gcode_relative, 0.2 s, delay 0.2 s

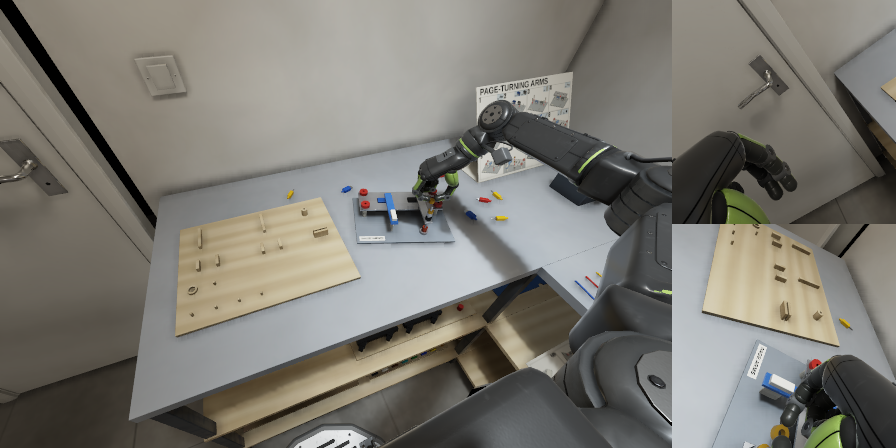R 476 -451 124, -9 -2 -100, 50 86 -6, 2, tips 18 34 107, 18 57 108, 6 44 68, -10 41 60, -21 41 54. L 427 416 342, 0 -1 -100, -100 -1 0, 33, tips 15 -23 124, 24 -70 125, 6 -71 125, -10 -40 66, -21 -39 60. Base. Head -23 46. Camera 96 -32 571, 64 -27 -72, -39 -92 0

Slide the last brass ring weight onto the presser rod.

T1 G91 G1 X-0.1 Y0.0 Z-3.5 A0.0 B0.0 C0.0 S0.0
T2 G91 G1 X-0.1 Y0.3 Z-0.1 A0.0 B0.0 C0.0 S33.3
